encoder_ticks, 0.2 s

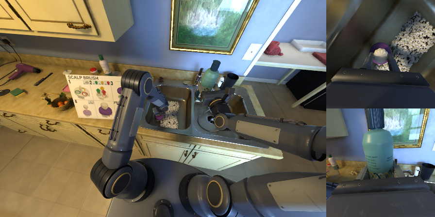R joints 5 8 16 135 -6 -47 162, 506 -126 1223, 96 29 0, 29 -96 0, 60. L joints -21 60 -16 95 -48 25 -91, 542 132 844, 26 17 -95, 55 -83 0, 40. Torso joints 580. Base. Head 10 53. Camera 47 12 1585, 59 10 -80, 17 -99 0
2103,2142,2234,3587,1982,1509,3892,60,1804,2735,1866,3125,1498,2333,1016,40,580,0,0,2048,2161,2650

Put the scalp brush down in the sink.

2103,2141,2235,3588,1982,1509,3892,50,1813,2752,1855,3116,1497,2321,1029,30,580,0,0,2048,2161,2649
